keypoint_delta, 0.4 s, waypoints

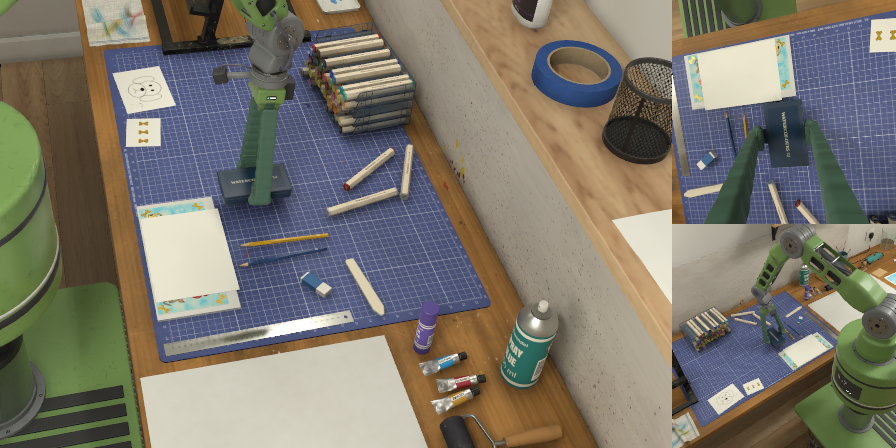R -60 1237 1337, -9 99 -13, -28 10 95, 83. Camera 1306, 6 71 70, 100 -8 0

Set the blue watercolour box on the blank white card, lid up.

R410496381496502513504499486
